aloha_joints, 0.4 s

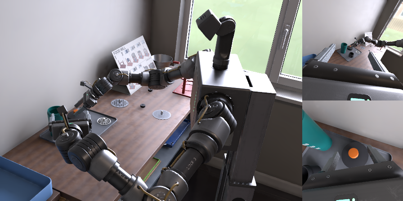R joints 44 36 -36 75 -43 -33 -115, 728 -333 68, 69 17 -70, 24 -97 0, 86. L joints 52 59 -22 98 -54 36 -111, 566 287 417, 31 -94 -11, -95 -31 2, 102. Torso joints 818. Base. Camera 251 1254 1034, 4 -88 -48, -99 -8 7
[0.909, 1.025, -0.392, 1.718, -0.945, 0.621, -1.929, 0.93, 0.764, 0.632, -0.628, 1.301, -0.757, -0.582, -2.015, 0.78, 0.818, 0.000, 0.000, 0.000]

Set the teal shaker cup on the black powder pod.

[0.792, 0.898, -0.457, 1.917, -0.842, 0.242, -1.898, 0.93, 0.832, 0.611, -0.594, 1.385, -0.893, -0.663, -1.910, 1.00, 0.819, 0.000, 0.000, 0.000]
